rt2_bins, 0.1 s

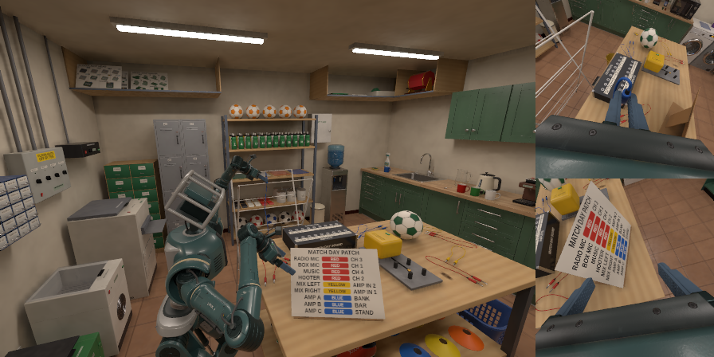R 412 -198 333, 72 7 -70, 10 -100 -1, 110. L 394 323 542, 78 27 -57, 33 -94 0, 13. Base. Camera 240 -962 862, 13 96 -23, 99 -13 -1

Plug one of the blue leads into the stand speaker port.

0 128 128 128 128 128 128 0 128 128 128 128 128 128 255 128 128 128
